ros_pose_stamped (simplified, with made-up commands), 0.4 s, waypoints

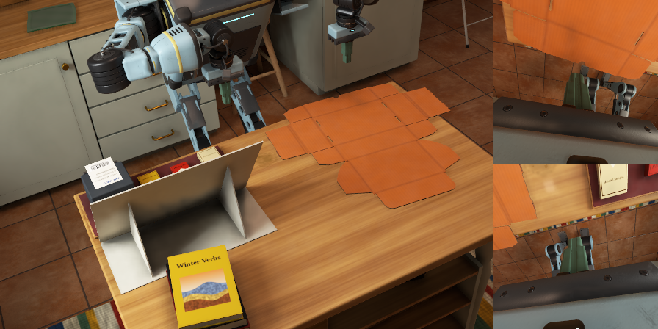R 385 -113 145, 0 -1 -100, -1 -100 1, 0. L 386 299 148, 0 0 -100, -1 -100 0, 0. Base. Camera 1830 -627 1163, -72 28 -64, 42 90 -9
right_pose: {position: {x: 0.3851, y: -0.1133, z: 0.1452}, orientation: {x: 1.000, y: -0.004, z: 0.002, w: 0.003}}
right_gripper: {position: 0.0000}
left_pose: {position: {x: 0.3860, y: 0.2990, z: 0.1483}, orientation: {x: -1.000, y: 0.003, z: 0.002, w: 0.000}}
left_gripper: {position: 0.0000}
base: {forward: 0.0000, left: 0.0000, turn_left: 0.000}

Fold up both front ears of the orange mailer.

right_pose: {position: {x: 0.3852, y: -0.1138, z: 0.1452}, orientation: {x: 1.000, y: -0.003, z: 0.001, w: 0.003}}
left_pose: {position: {x: 0.3860, y: 0.2986, z: 0.1485}, orientation: {x: -1.000, y: 0.003, z: 0.002, w: 0.001}}
left_gripper: {position: 0.0014}
base: {forward: 0.0030, left: 0.0618, turn_left: 0.003}
